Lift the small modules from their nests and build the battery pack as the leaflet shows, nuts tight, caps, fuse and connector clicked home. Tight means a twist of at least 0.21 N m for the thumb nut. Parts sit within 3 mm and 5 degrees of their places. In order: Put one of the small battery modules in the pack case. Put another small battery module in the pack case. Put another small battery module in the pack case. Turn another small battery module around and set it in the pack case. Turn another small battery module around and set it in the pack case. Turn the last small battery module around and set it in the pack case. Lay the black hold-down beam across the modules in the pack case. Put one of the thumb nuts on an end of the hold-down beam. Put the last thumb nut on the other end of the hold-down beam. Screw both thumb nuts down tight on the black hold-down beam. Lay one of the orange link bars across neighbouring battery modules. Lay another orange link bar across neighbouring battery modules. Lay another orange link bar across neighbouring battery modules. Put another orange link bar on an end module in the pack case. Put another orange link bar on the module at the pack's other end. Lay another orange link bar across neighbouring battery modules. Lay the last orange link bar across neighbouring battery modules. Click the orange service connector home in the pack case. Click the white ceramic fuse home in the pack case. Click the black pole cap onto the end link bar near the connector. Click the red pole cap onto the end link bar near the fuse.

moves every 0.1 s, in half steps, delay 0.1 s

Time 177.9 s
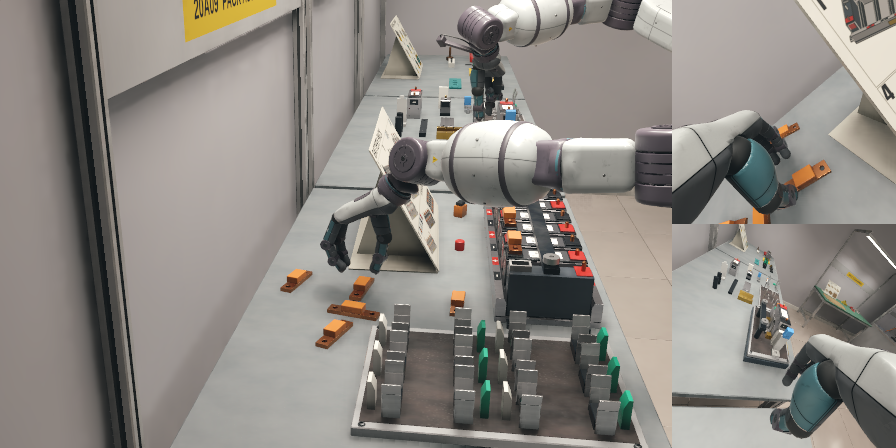C521 R597605747499600500554501584025t521526653i522589654m508554593e686540766 L512652602500600499595500468041t522472653i533411654m509410654e623577520

L506542520t500498500i500501500
L505542512t500494499i500503499m500503499
L502538504t500501500i500501500m500501500
L500524500t500499500i500504500m500504500
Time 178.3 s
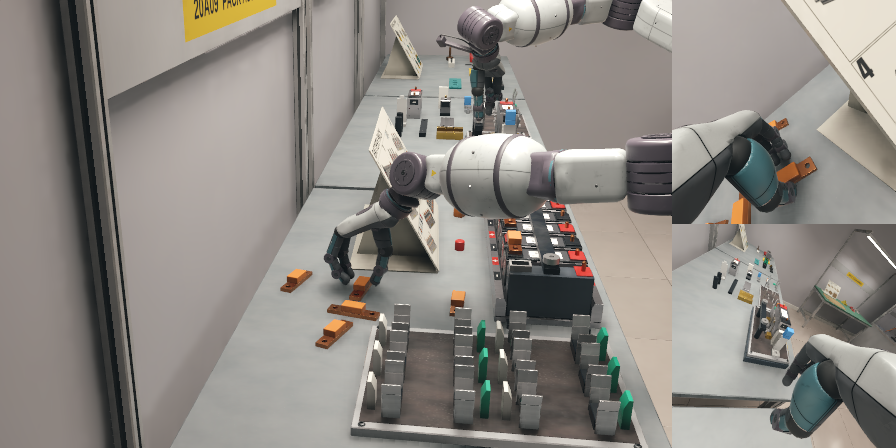C521 R597605747499600500554501584025t521526653i522589654m508554593e686540766 L513661604501600498595499468035t522468652i533414654m509413654e622582522

L500510500t500499501i500503501
L500500500i500504500m500504500
Lt500497500i500504500m500504500
Lt500496500i500505500m500504500
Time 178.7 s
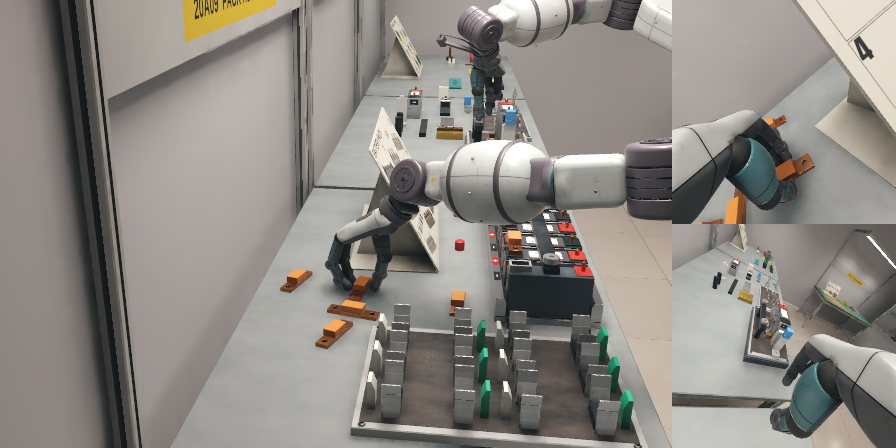C521 R597605747499600500554501584025t521526653i522589654m508554593e686540766 L513662604501600498595499468029t522467653i533418654m509417654e622582522

Lt500496500i500504500m500504500
Lt500496500i500505500m500504500
Lt499501500i501500500m500504500
Lm500504500
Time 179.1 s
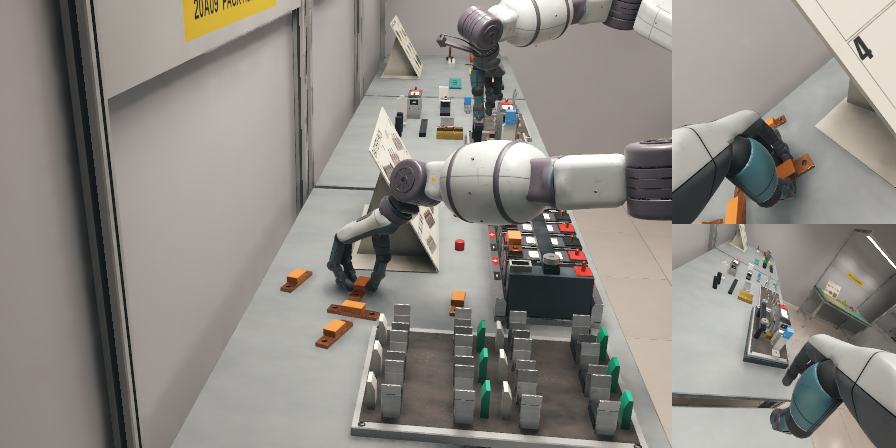C521 R597605747499600500554501584025t521526653i522589654m508554593e686540766 L513662604501600498595499468023t522465653i534422655m509421654e622582522

Lt500495499i500503499m500501500
Lt501488497i499506498m500502498
Lt502482496i498509498m500505498
Lt502483496m500506498
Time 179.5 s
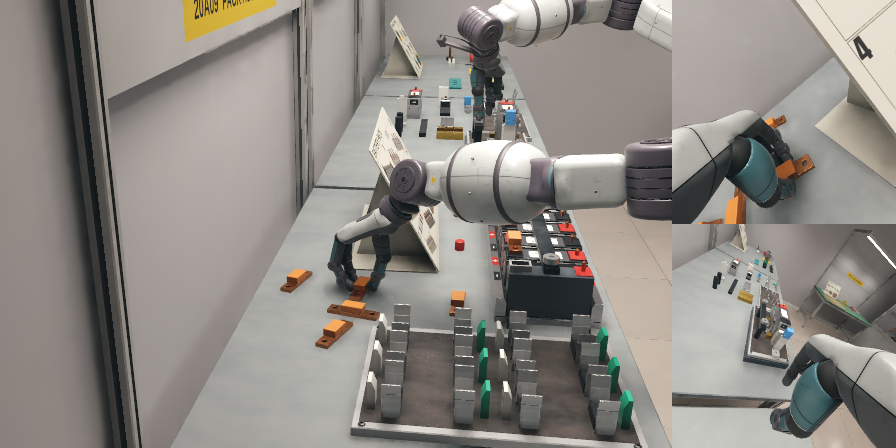C521 R597605747499600500554501584025t521526653i522589654m508554593e686540766 L513662604501600498595499468021t522463653i534423654m509422654e622582522

Lm500506498
Li499509497
Lm499507497
hold
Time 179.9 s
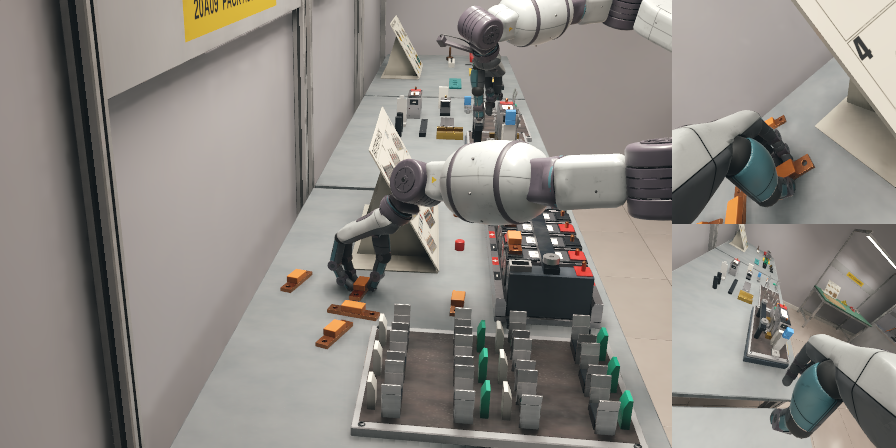C521 R597605747499600500554501584025t521526653i522589654m508554593e686540766 L513662604501600499595499468020t522463653i534423655m509422654e622582522

L500496500
L500480500e502482498
L500456500
L500414500
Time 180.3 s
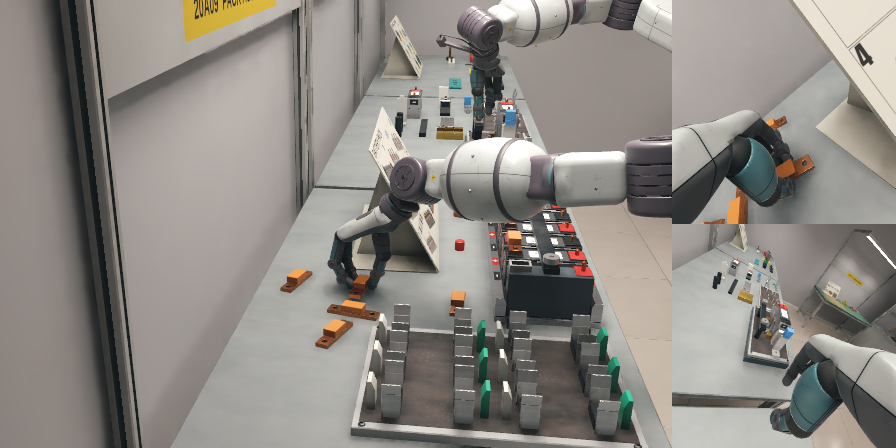C521 R597605747499600500554501584025t521526653i522589654m508554593e686540766 L512658604500600499595499468020t522463653i534423655m508422654e622579522

L504386500e505450490
L510370503e509438487
L529378508500498500500e513436483
L561392513e521438466
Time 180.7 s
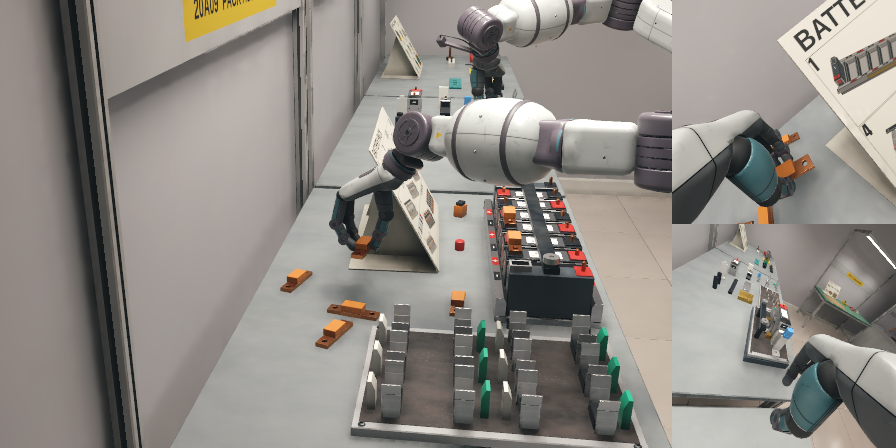C521 R597605747499600500554501584025t521526653i522589654m508554593e686540766 L515633605500600499595500468020t522463653i534423655m508422654e624568519

L596412521500496498500e530446453
L621434529500496498500e530456453
L631450534500494498500e529460460
L635468540500494498500e526464468
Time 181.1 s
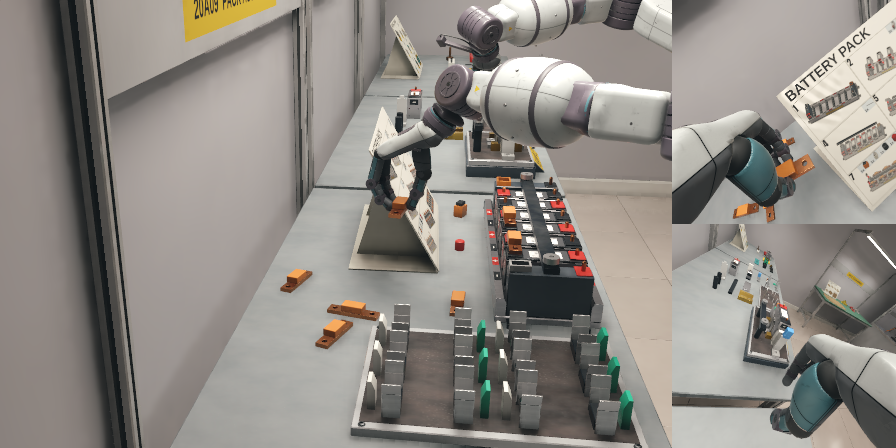C521 R597605747499600500554501584025t521526653i522589654m508554593e686540766 L538619610500600499596500472020t522463653i534423655m508422654e630558509

L634478544500494498500e519470481
L634488548500494498500e513474489
L635492554500494498500e504476504
L633498558498494496500e495478516
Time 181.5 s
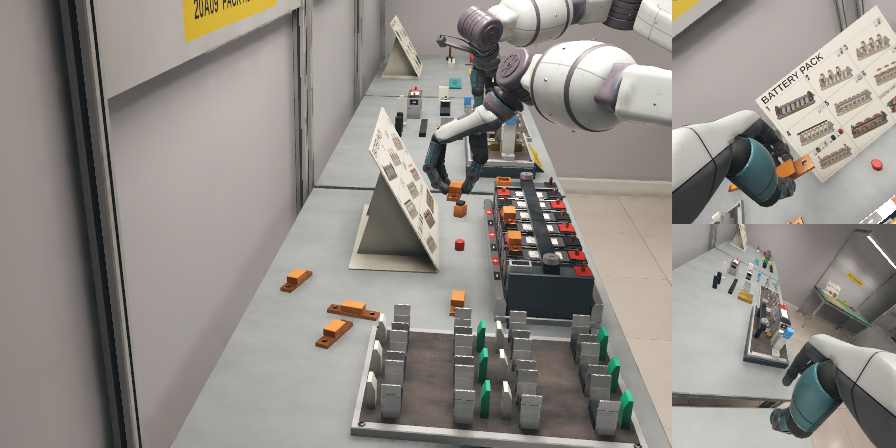C521 R597605747499600500554501584025t521526653i522589654m508554593e686540766 L566615620499600500597501476020t522463653i534423655m508422654e633552506

L631504562498494496500e487480533
L630512566500494496500e481478546
L626518570500494498500e475480560
L622522573500494498500e470480577
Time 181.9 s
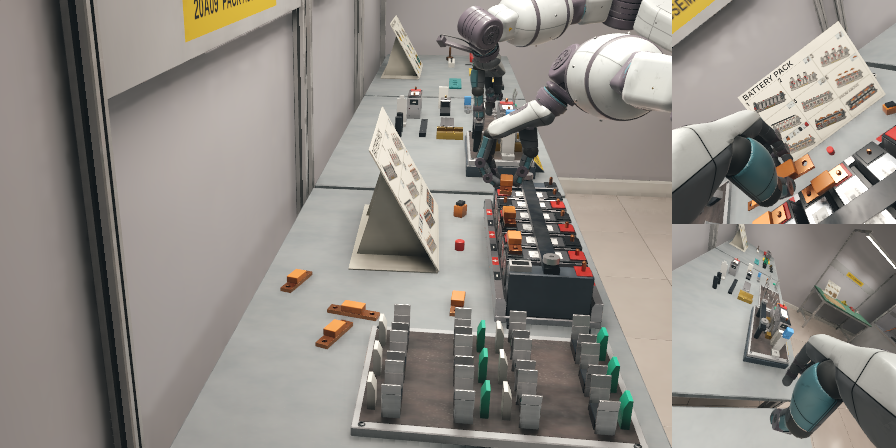C521 R597605747499600500554501584025t521526653i522589654m508554593e686540766 L593617634499600499598500481020t522463653i534423655m508422654e630548514

L620530575498494498500e463490591
L614540577498494498500e460496605
L602548574500494498500e462504609
L572552555e470516585
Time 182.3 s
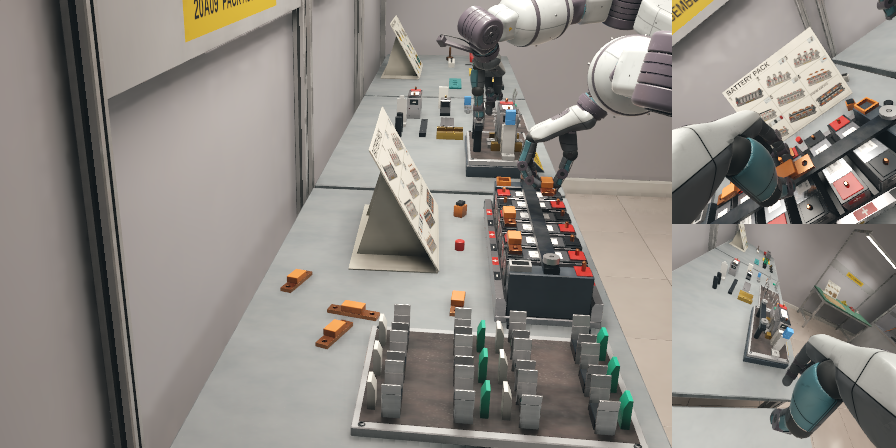C521 R597605747499600500554500584025t521526653i522589654m508554593e686540766 L617625649500600499599500486020t522463653i534423654m508422654e622547535

L543548531500498498500e480522556
L517530511e492510527
L504510502e499502508
Le500502500
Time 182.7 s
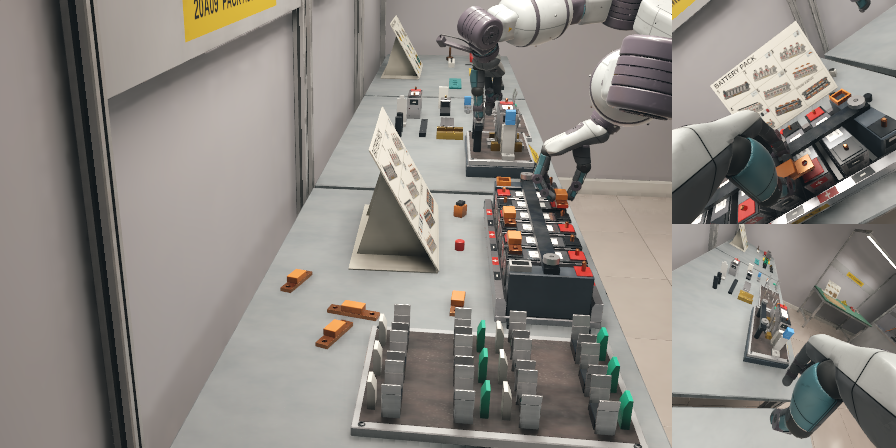C521 R597605747499600500554500584025t521526653i522589654m508554593e686540766 L622632653500600499599500487020t522463653i534423654m508422654e620549542

hold
hold
hold
hold
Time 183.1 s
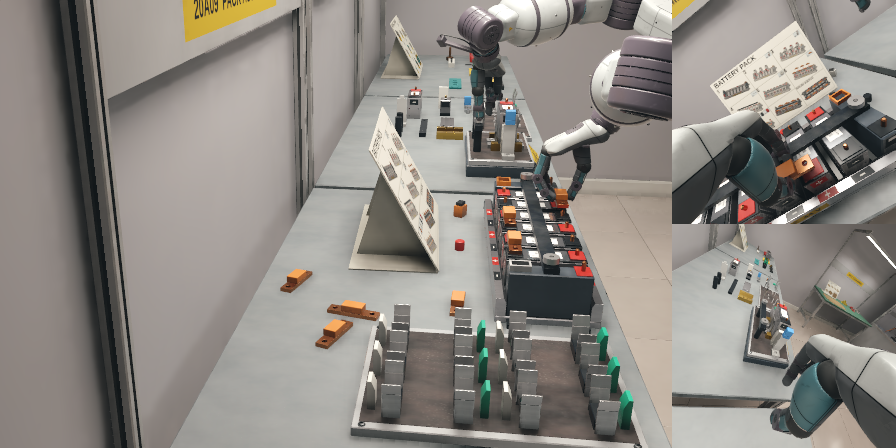C521 R597605747499600500554501584025t521526653i522589654m508554593e686540766 L622632654500600499599500487020t522463653i534423654m508422654e620550542

hold
L502500498500498500500
L504502498
L504504500498498502500
L502504500498498502500
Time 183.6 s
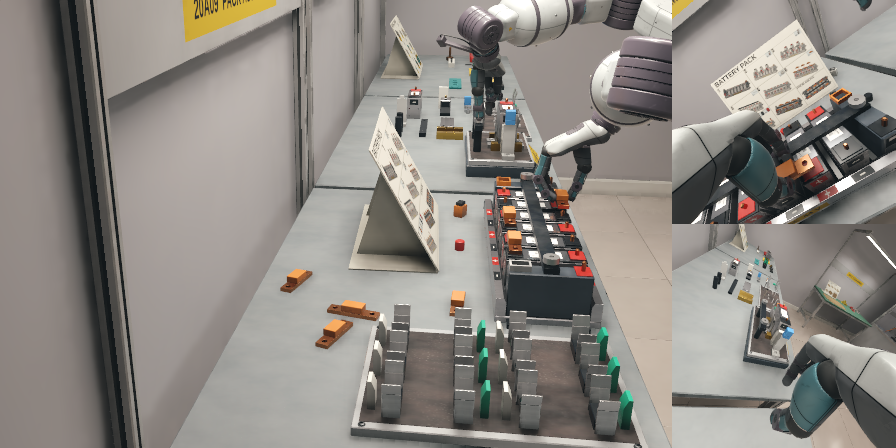C521 R597605747499600500554501584025t521526653i522589654m508554593e686540766 L623632653500600498599500488020t522463653i534423654m508422654e619550543

L500506500
L500508500
L500510500
L500508500
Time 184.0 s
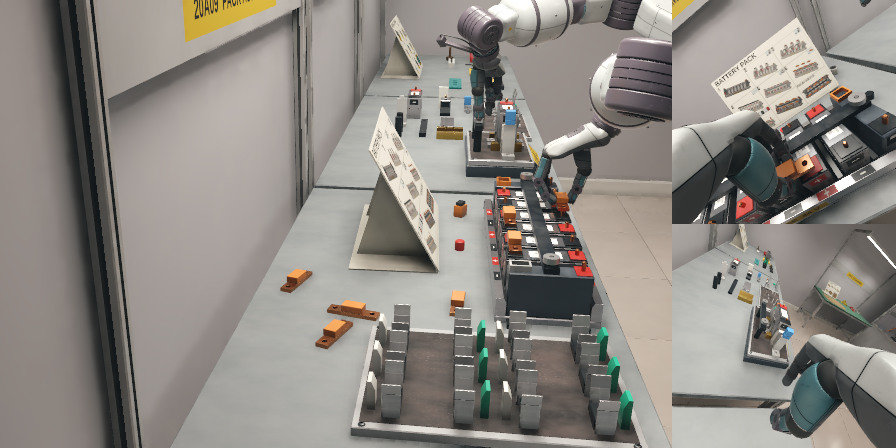C521 R597605747499600500554501584025t521526653i522589654m508554593e686540766 L623634653499600498599500488020t522463653i534423654m508422654e619551544

L500508500
L500508500
L500510500
L500510500
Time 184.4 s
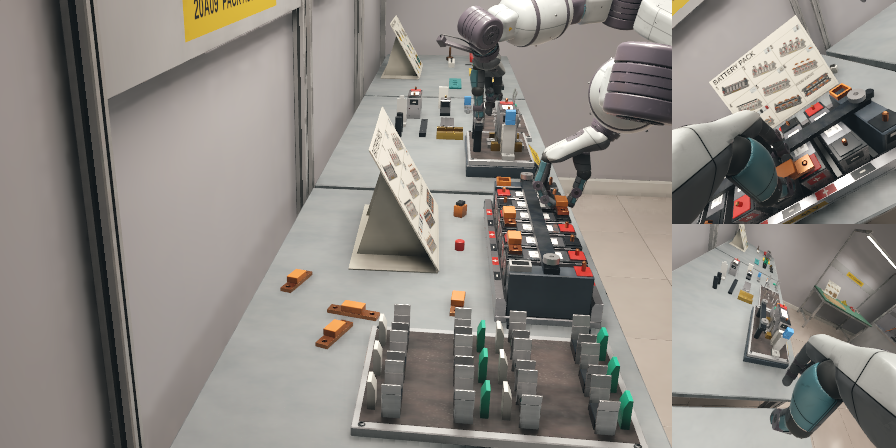C521 R597605747499600500554501584025t521526653i522589654m508554593e686540766 L623636653499600498599500488020t522463653i534423654m508422654e619552544

L500510500
L500506500
hold
L500506500
hold
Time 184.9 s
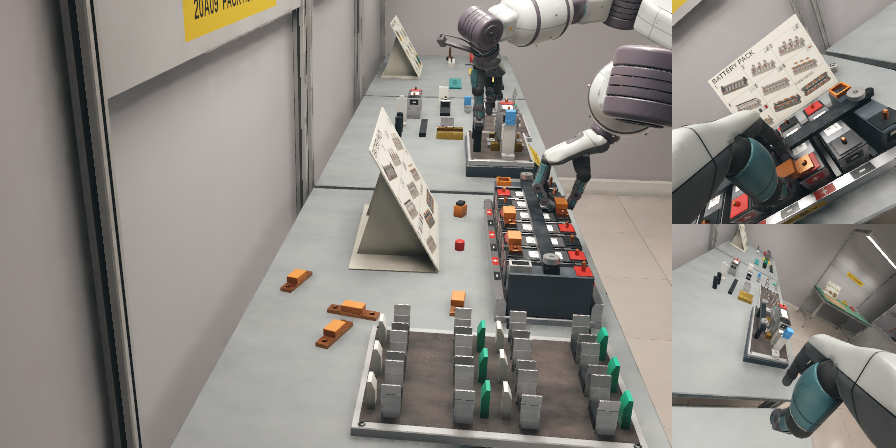C521 R597605747499600500554501584025t521526653i522589654m508554593e686540766 L623637653499600498599500488020t521463653i534423654m508422654e618553544

L500500500
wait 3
L500500500
hold
Lt502486496i499507498m500505498
Lt501494498i499503499m500502499
Lt500501500i500499500m500499500
L500498500
L500494500i500499500
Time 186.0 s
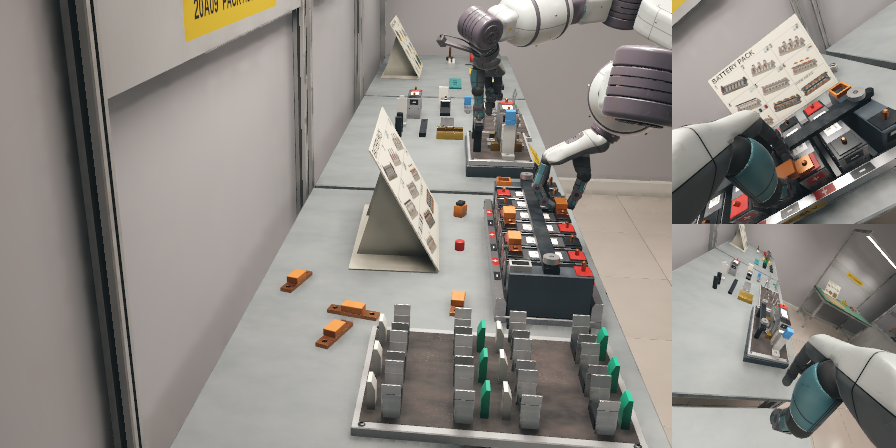C521 R597605747499600500554501584025t521526653i522589654m508554593e686540766 L623637653499600498599500488023t521465653i534421655m509421654e618553544

L500476500t500501500m500499500
L500456498
L491448491t500504500i500496500m500496500
L476454480500502500500t500507500i500492500m500492500e515476461
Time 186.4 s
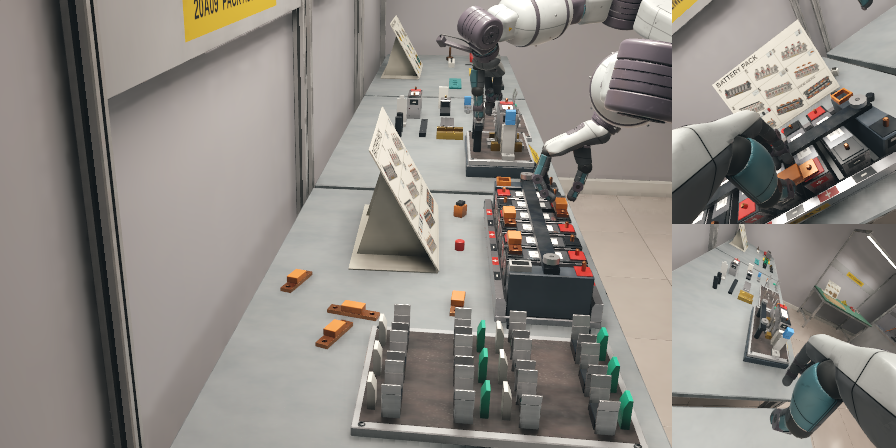C521 R597605747499600500554501584025t521526653i522589654m508554593e686540766 L622629653499600498599500488027t521466653i534420655m509419654e620550541

L447466460500504500500t500508500i500490500m500491500e521486432
L419478438500506500500e529498403
L402488421500508500500e533516389
L395494416502510500500e539520389
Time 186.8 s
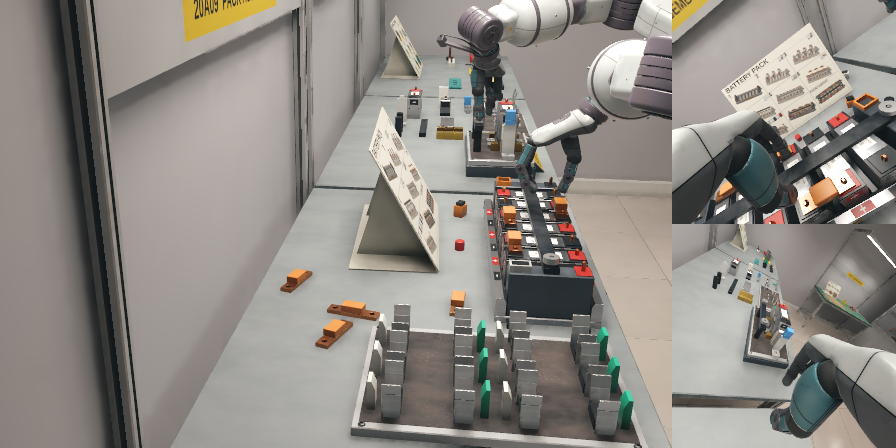C521 R597605747499600500554501584025t521526653i522589654m508554593e686540766 L607624641499600498599500484043t521474653i534410655m509410654e625549524

L393502416502510500500e540522399
L395506418500508500500
L395510418500508500500
L393512418502508502500e535530431
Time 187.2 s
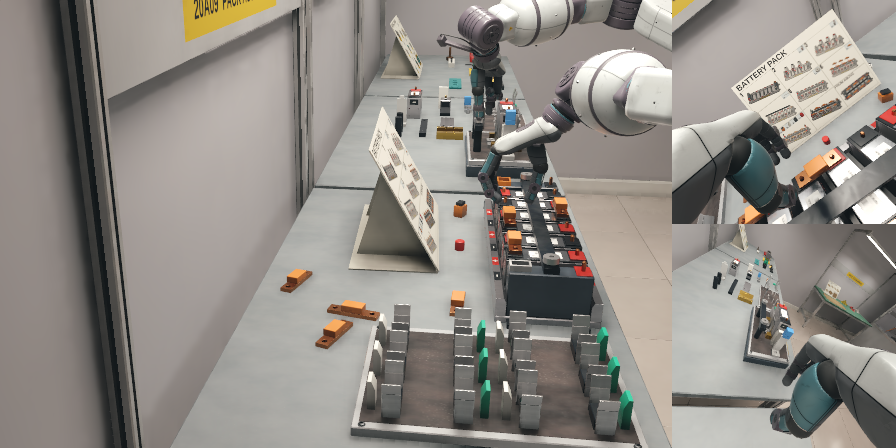C521 R597605747499600500554501584025t521526653i522589654m508554593e686540766 L585625623500600498597499477044t521474653i534410655m509410654e633554505

L393514416502508502500e532524443
L395514418500508502500e526522454
L395516418500510500500e521526462
L395518420502510500500e516522473
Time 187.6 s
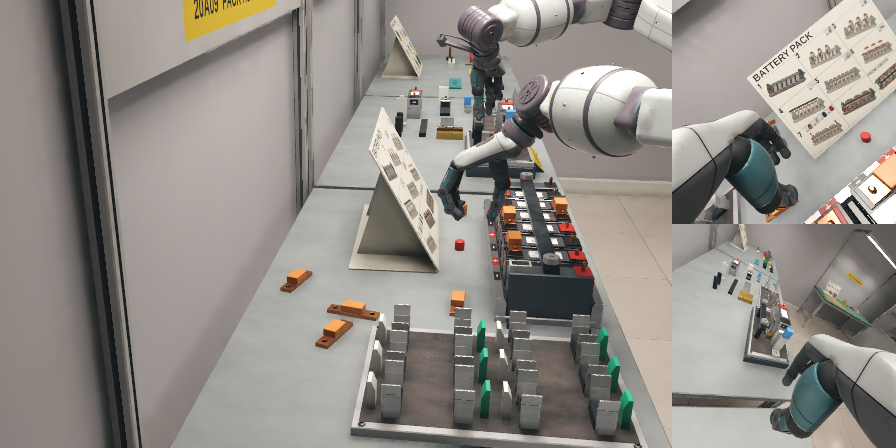C521 R597605747499600500554501584025t521526653i522589654m508554593e686540766 L563628606501600498595499470044t521474653i534410655m509410654e639559495

L393520418502508502500
L395522418500508502500
L395522418500508502500
L395524420502508502500e492522503
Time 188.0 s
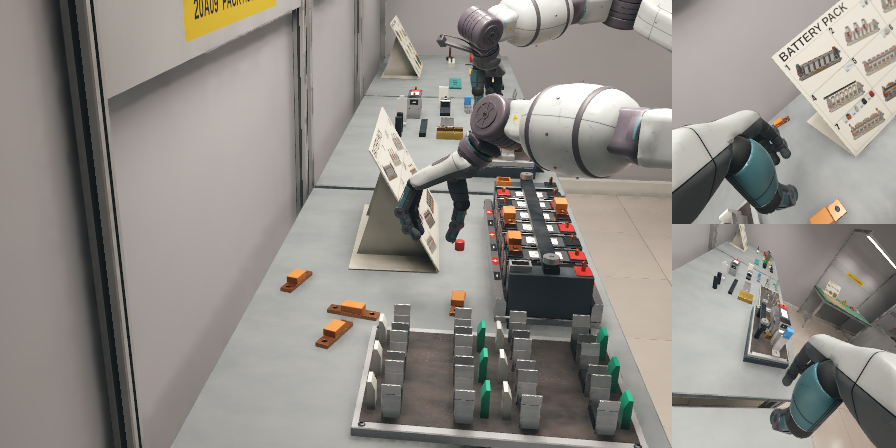C521 R597605747499600500554501584025t521526653i522589654m508554593e686540766 L541632588501600499593499464044t521474653i534410655m509410654e640565492

L395526420502508502500e485522513
L395528420500508502500e481526520
L396532422500508500500e476538528
L396532424500508502500e469536539
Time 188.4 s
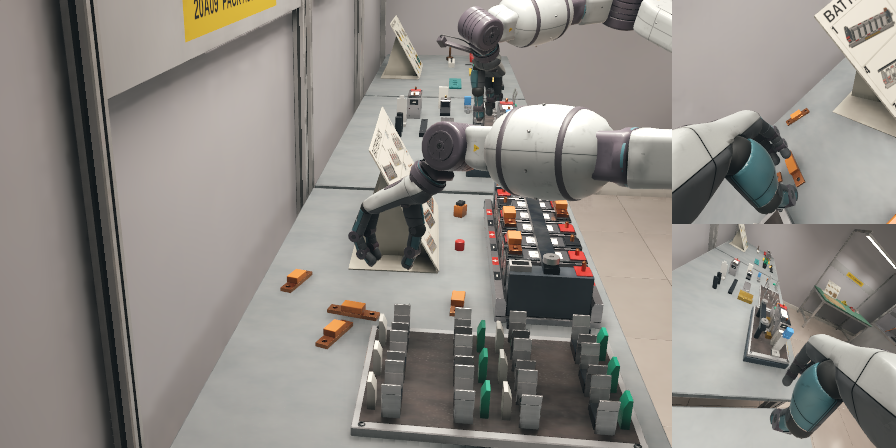C521 R597605747499600500554501584025t521526653i522589654m508554593e686540766 L519637571501600500591499458044t521474653i534410655m509410654e636570496

L400542424500508502500
L406546429500508502500
L428546445500506502500
L453542468
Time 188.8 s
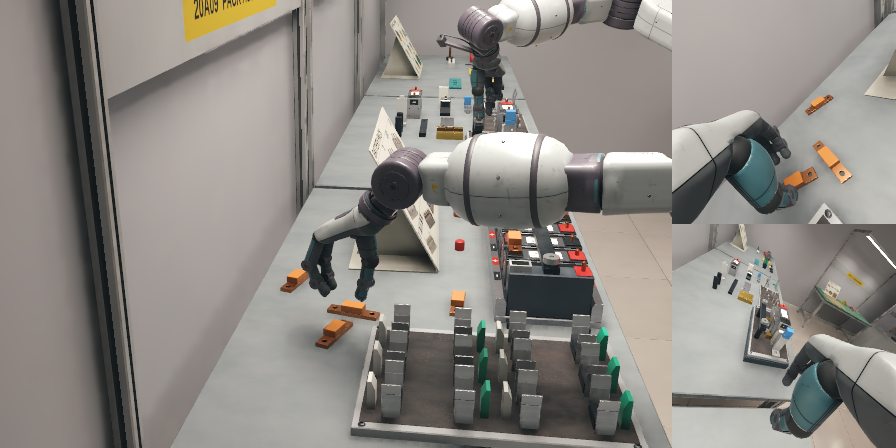C521 R597605747499600500554500584025t521526653i522589654m508554593e686540766 L500646556501600500588499453044t521474653i534410655m509410654e629580507

L477526486498502502500
hold
L500500502
hold
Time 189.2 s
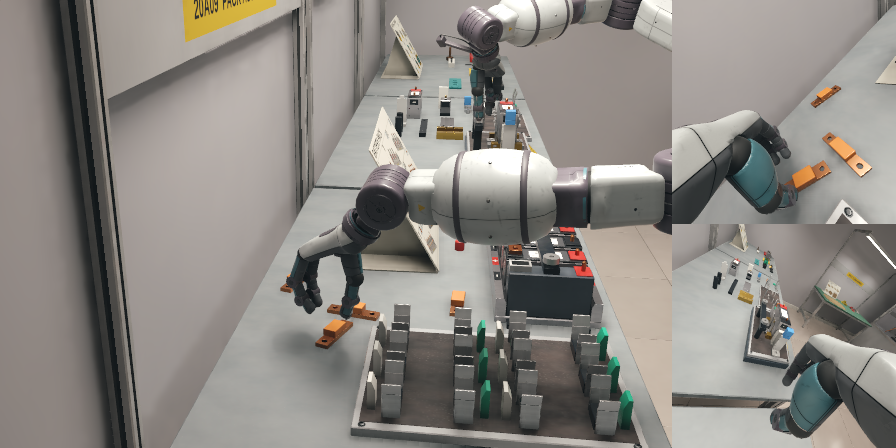C521 R597605747499600500554501584025t521526653i522589654m508554593e686540766 L497649554500600500588500452044t521474653i534410655m509410654e627583510

L500502502t500498500i500501500
L503512510t500494500i500504500m500504500
L509524515i500505500
L511536517500500498500m500504500
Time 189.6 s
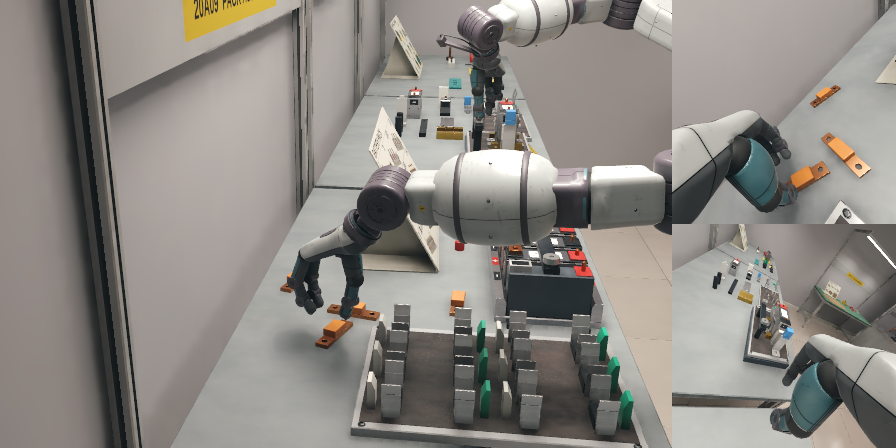C521 R597605747499600500554501584025t521526653i522589654m508554593e686540766 L498652555500600499588500452036t521469653i534414655m509413654e627584510

L509540513t500497500m500501500e498510502
L505542510500498500500t500501500
L502540506t500499500i500501500m500501500
L500528502t501494498i499504499m500503499
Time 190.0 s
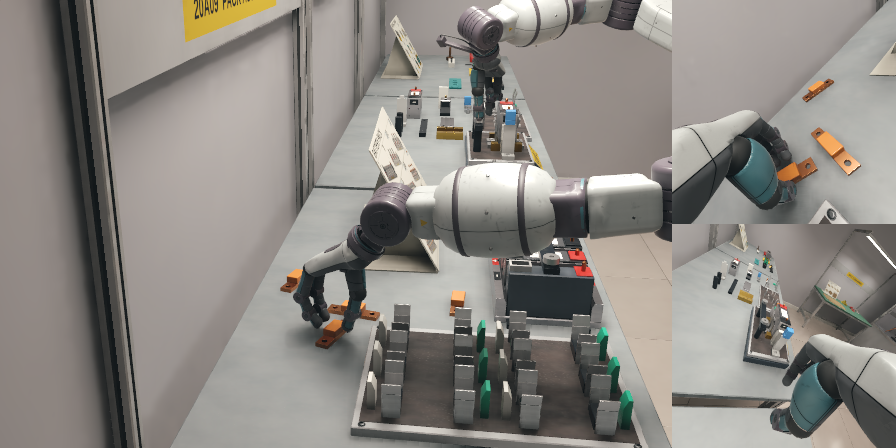C521 R597605747499600500554501584025t521526653i522589654m508554593e686540766 L499660557500600499588499453033t521468653i534415655m509415654e627587510

Lt500498500i500502500m501502500
L500500500t500497500i500504500m501504500
Lt500503501
Lt500503500i500504500m500504500
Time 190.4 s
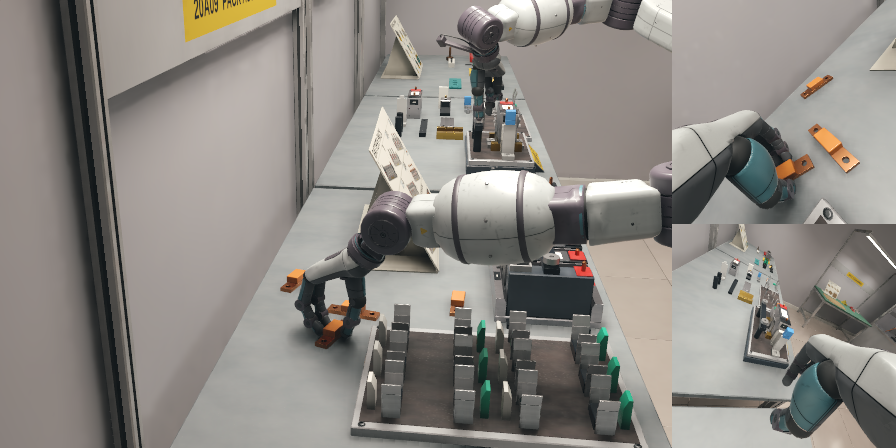C521 R597605747499600500554501584025t521526653i522589654m508554593e686540766 L499662557500600499588499453026t522465653i534420654m509419654e627588510

Li500504500m500504500
Li500499500m500504500
Li500498500m500504500
Lt500499500i499500500m499500500
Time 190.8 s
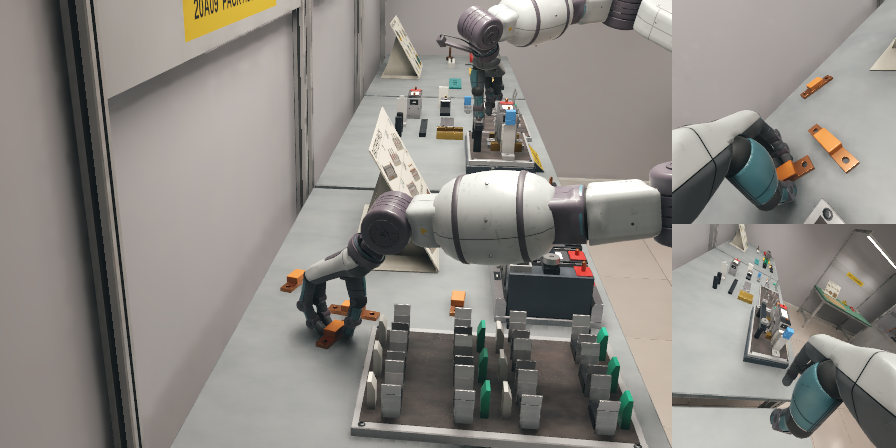C521 R597605747499600500554501584025t521526653i522589654m508554593e686540766 L499662557500600499588499453026t521468653i534420654m509423654e627588510

Lt500493499i500504499m499502499
Lt501487497i499507498m499504498
Lt501484496i499508498m500507497
hold
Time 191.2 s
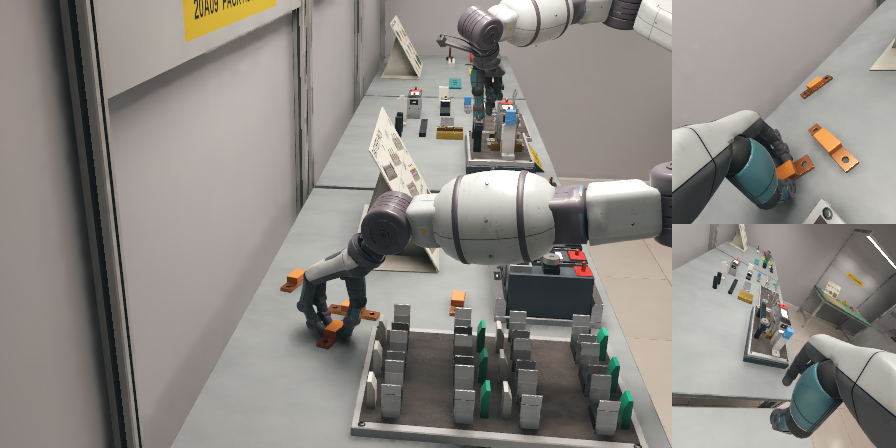C521 R597605747499600500554501584025t521526653i522589654m508554593e686540766 L499662557500600499588499453021t522464652i533423654m509424654e627588510

L500500500
Li499507498
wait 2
L500480500500502500500
L506456504500504500500
L523424512500518500500e508466479
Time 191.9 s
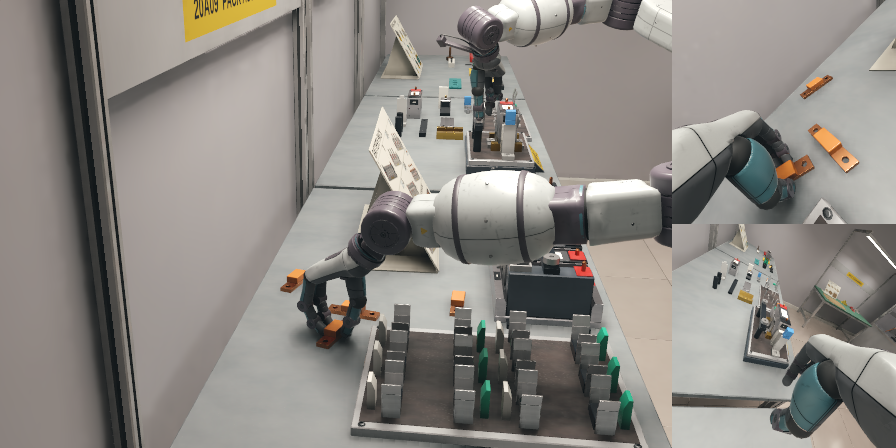C521 R597605747499600500554501584025t521526653i522589654m508554593e686540766 L499660557500600499588499452020t521464652i533424654m509424654e628586509

L546404524500534500500e516460469
L575398536500554500500e525468458
L596410547500570498500e525480462
L610426550500580498500e520490468
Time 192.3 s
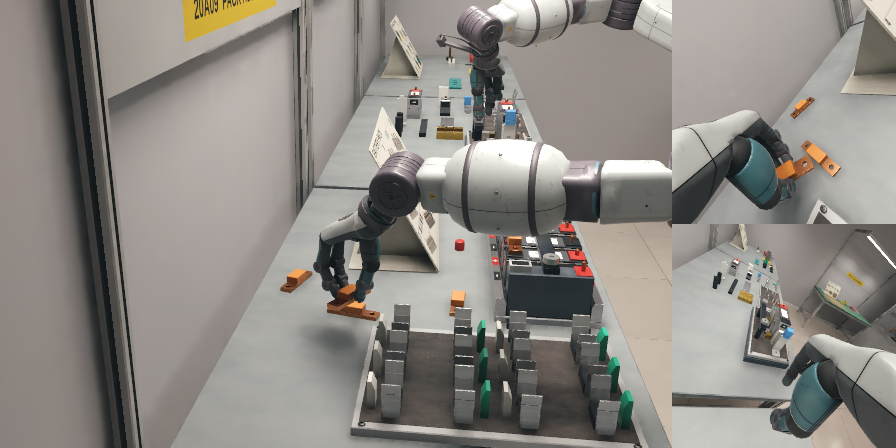C521 R597605747499600500554501584025t521526653i522589654m508554593e686540766 L511641564499600499570499429020t521464652i533424654m509424654e632580501

L616438549502586496500e513496481
L622450547502588496500e505500490
L624456545502590496500e500498498
L628466540500592494500e496500504
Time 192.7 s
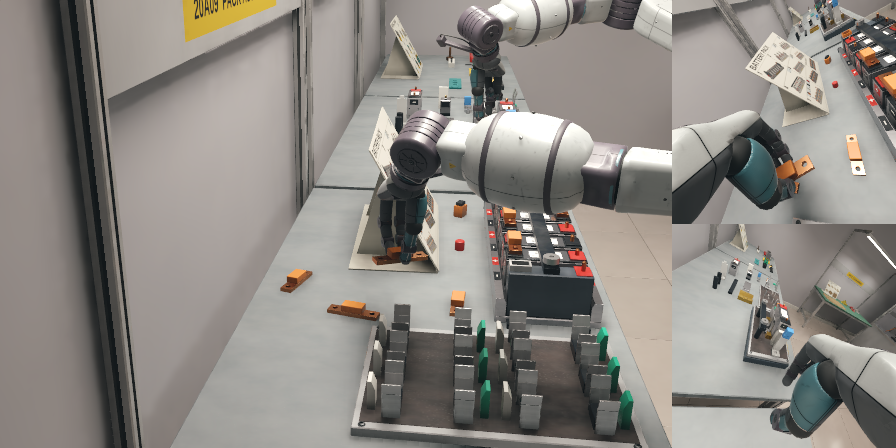C521 R597605747499600500554501584025t521526653i522589654m508554593e686540766 L535629574498600499516499401020t521464652i533424654m509424654e635579497

L627470536500592494500e496498506
L629476530500592494500e496498506
L630480524500592494500e498498504
L630486516500592494500e498502504
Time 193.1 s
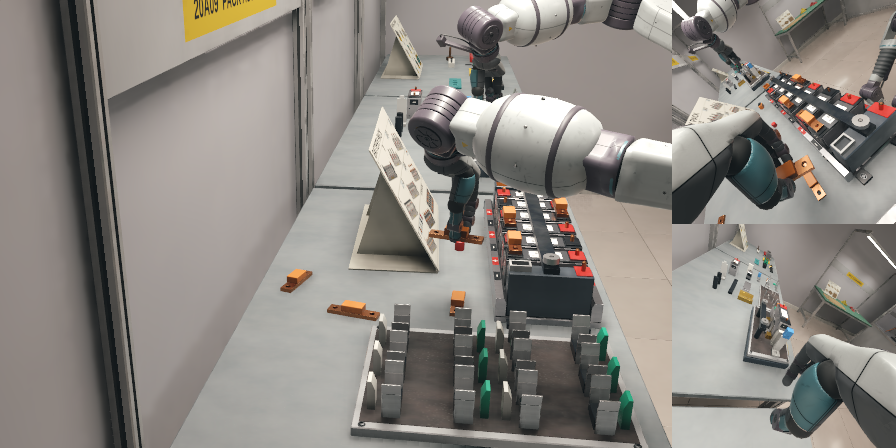C521 R597605747499600500554501584025t521526653i522589654m508554593e686540766 L562623581499600499452499412020t521464652i533424654m509424654e636578496

L631490512500590494500e496502504
L631498506500590494500e500502500
L634508500498590496500e500506500
L630516492498590496500e506498494
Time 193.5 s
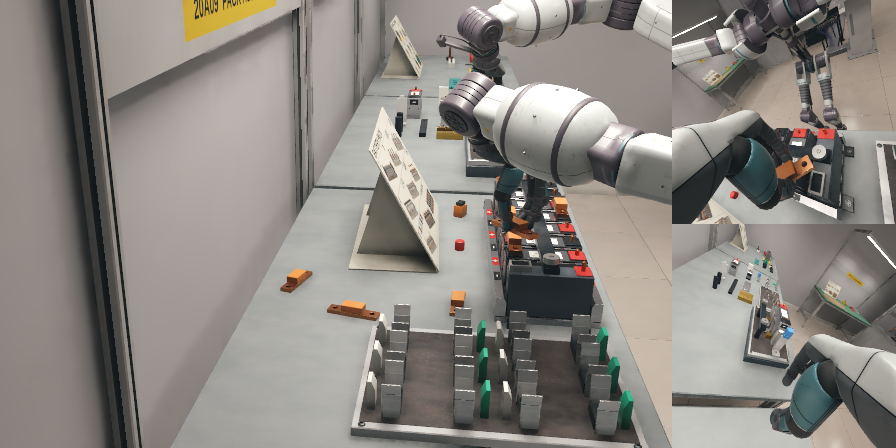C521 R597605747499600500554501584025t521526653i522589654m508554593e686540766 L590622583499600500408499460020t521464652i533424654m509424654e636579495

L623530488498584496500e507470491
L589542489500560494500e506466494
L552542492500534494500e504484496
L522528494500514496500
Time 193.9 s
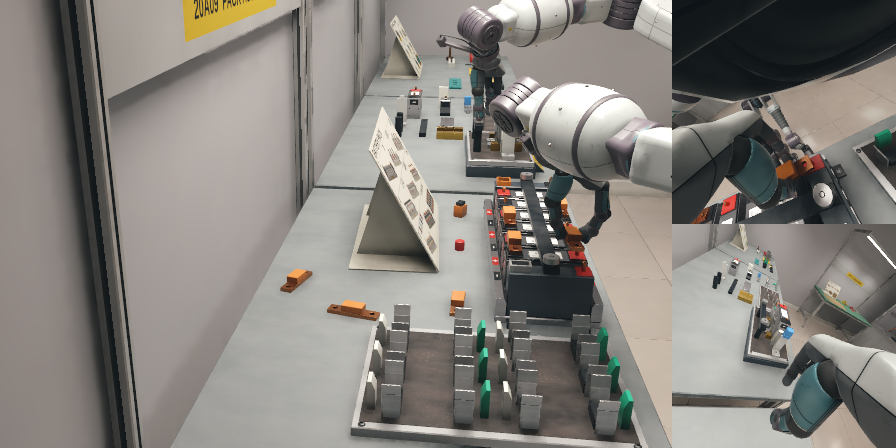C521 R597605747499600500554501584025t521526653i522589654m508554593e686540766 L612629581500600500400500510020t521464652i533424654m509424654e638574493

L506510498
hold
hold
hold
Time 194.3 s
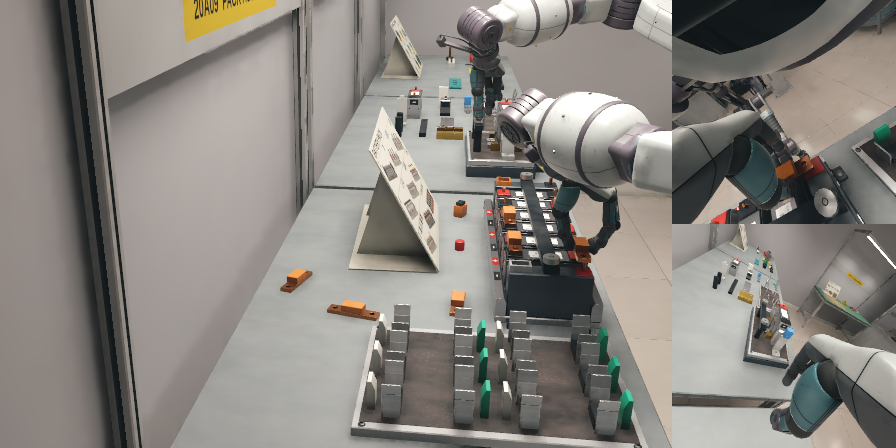C521 R597605747499600500554500584025t521526653i522589654m508554593e686540766 L613631581501600500401501513020t521464652i533424654m509424654e638575493

hold
L500500498498500498500
L500502496
L500504496498502498500
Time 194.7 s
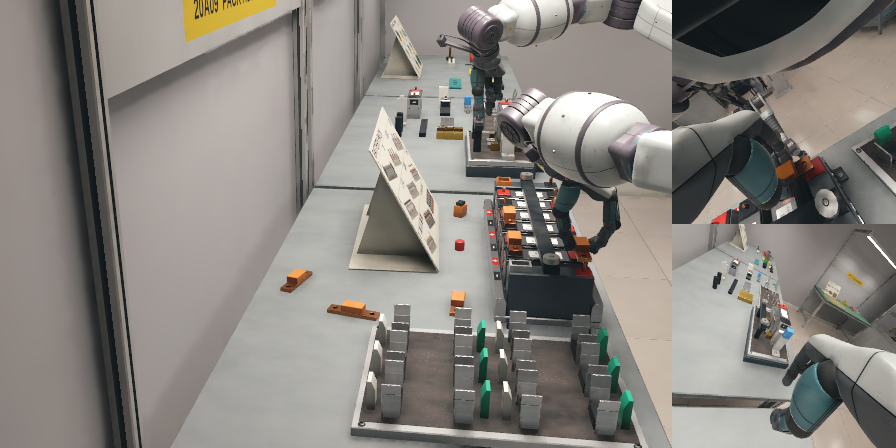C521 R597605747499600500554501584025t521526653i522589654m508554593e686540766 L613631580502600499401502513020t521464652i533424654m509424654e638575493

L502502496496502498500e498492502
L502504498e496482506
L500506500e498480504
L500508500e500484502
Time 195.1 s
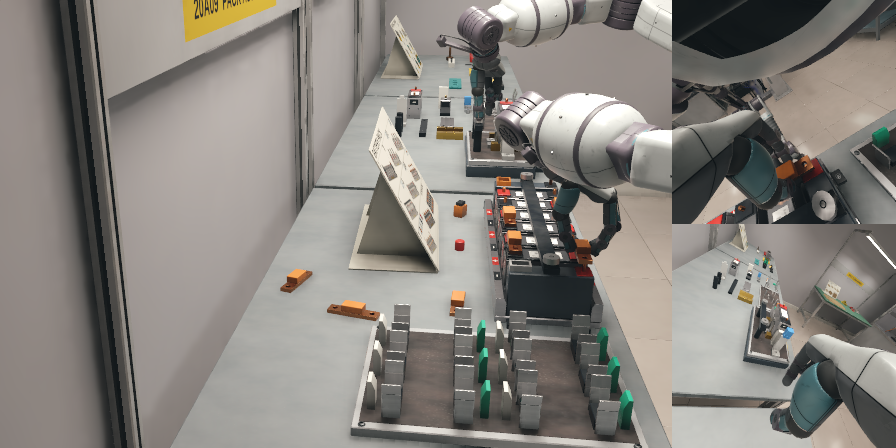C521 R597605747499600500554501584025t521526653i522589654m508554593e686540766 L614632580503600497401503514020t521464652i533424654m509424654e638572494

L500508500e500498500
L500508500e500500500
L502510500e498506502
L500508500e500502500
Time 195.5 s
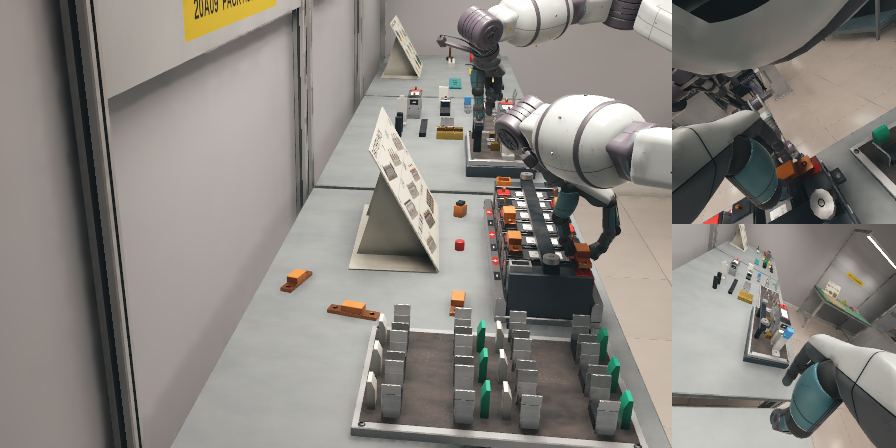C521 R597605747499600500554501584025t521526653i522589654m508554593e686540766 L614634580503600497401503514020t521464652i533424654m509424654e638572494

L502510500
L500508500
L500508500
L500506500
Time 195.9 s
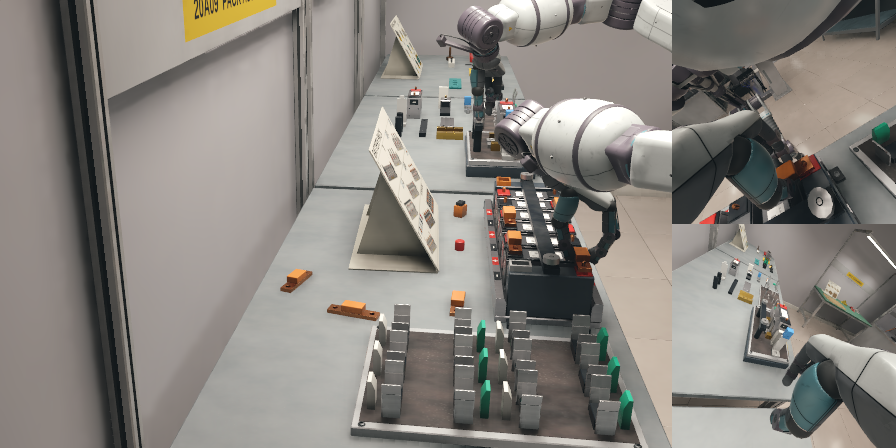C521 R597605747499600500554501584025t521526653i522589654m508554593e686540766 L614636580502600497401503514020t521464652i533424654m509424654e638573494

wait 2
L500502500t501493499i500504499m500503499
L500500500t500501500i500501500m500501500
L500498500i500499500m500499500
L500492500
L500472500t500500499i500499500m500499500
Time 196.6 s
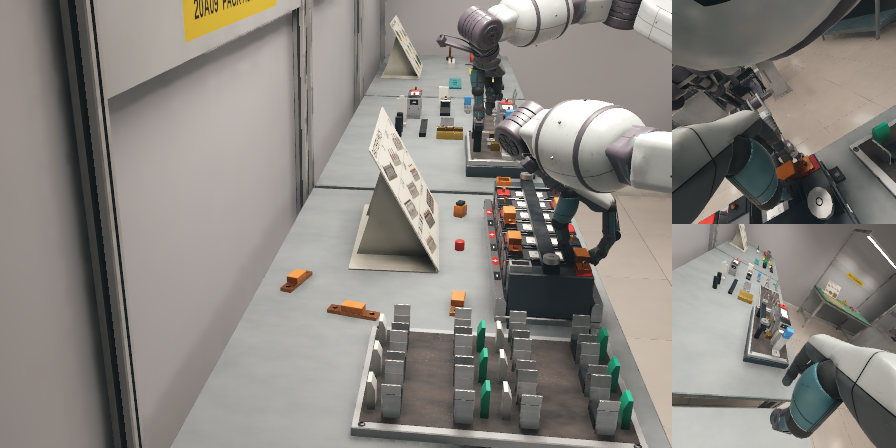C521 R597605747499600500554501584025t521526653i522589654m508554593e686540766 L614636580502600497401503514023t521467653i533423654m509423654e638573494

L496452500t500499500i500501500m500501500
L482446503t500502500i500497500m500497500e495474510
L461454509500502500500t500507500i500491500m500491500e486456525
Re500500500 L423470518t500509500i500488500m500488500e474442550
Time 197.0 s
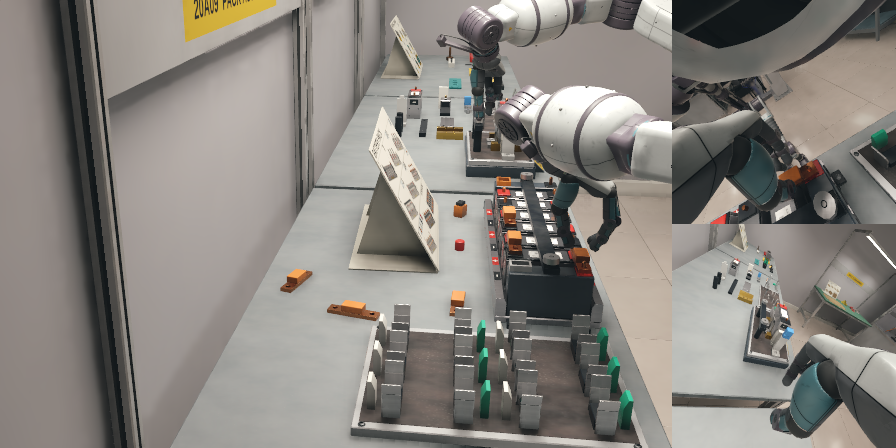C521 R597605747499600500554501584025t521526653i522589654m508554593e686540766 L611627580502600497401503514026t521467652i533421654m509421654e637567496

L390488527500502500500t500506501e462442573
L372506532500504502500t500502501m500496501e455452590
L368522532500506502500e452472600
L370538530500506504500e450504602
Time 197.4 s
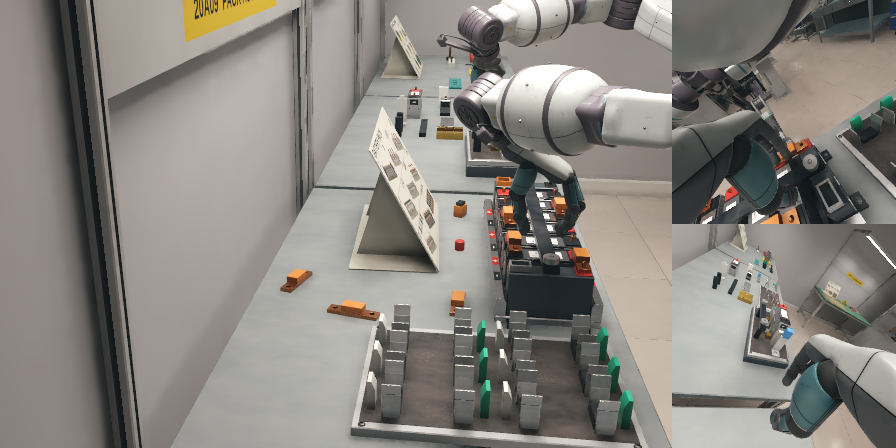C521 R597605747499600500554500584025t521526653i522589654m508554593e686540766 L588625585503600498401503516044t521475653i533410654m509410654e627558514

L378554530e453530598
L396578528500504504500e461546591
L418592524502504506500e468550577
L449586516e480546550
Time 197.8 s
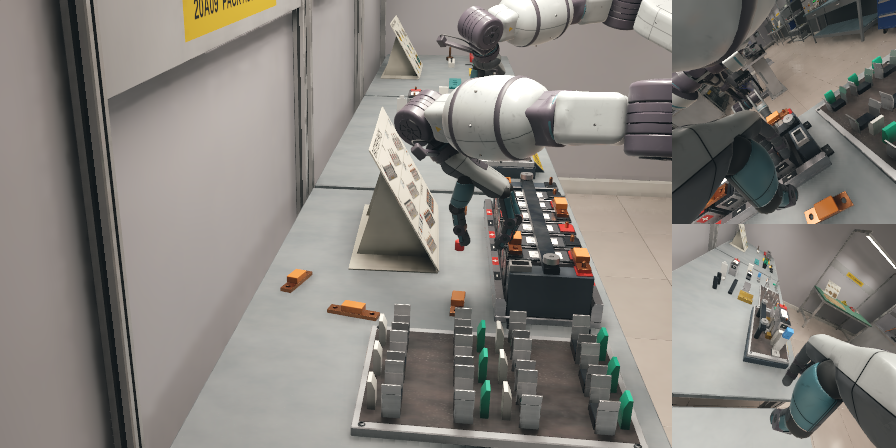C521 R597605747499600500554500584025t521526653i522589654m508554593e686540766 L564637591503600499402503519044t521474653i533410654m509410655e618566534

L476566506500502504500e492534523
L494536500
hold
hold
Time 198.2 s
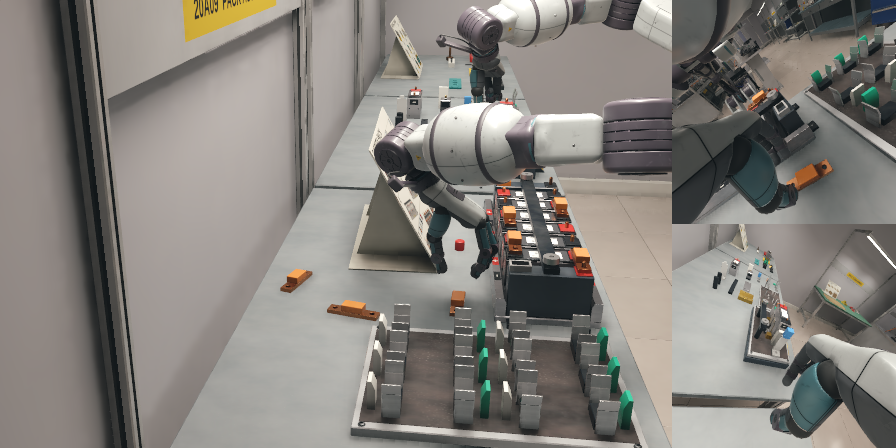C521 R597605747499600500554500584025t521526653i522589654m508554593e686540766 L559649592501600499402502521044t521474653i533410654m509410655e617571538

hold
hold
hold
L497514488t500497500i500502501m500502500
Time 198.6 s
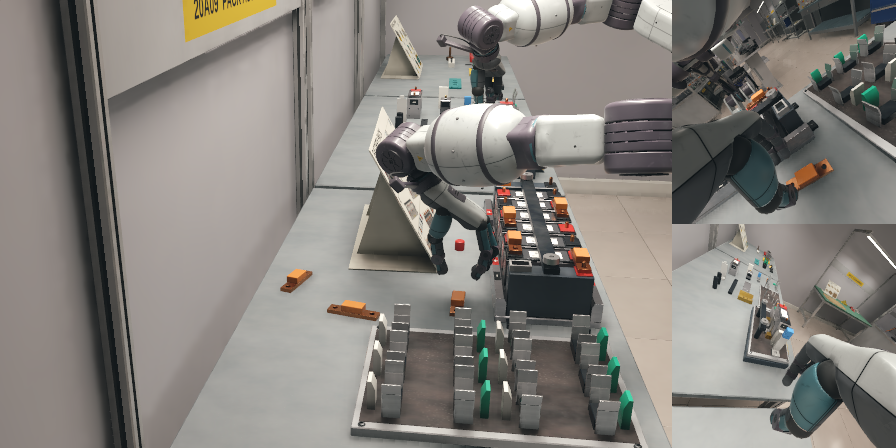C521 R597605747499600500554501584025t521526653i522589654m508554593e686540766 L559649593501600499402501521044t521474653i533410654m509410655e617571537

L496528476498500502500t500495499i500501500m500502499
L496538472t500498500m500502500
L496540478i500501500
L497542488
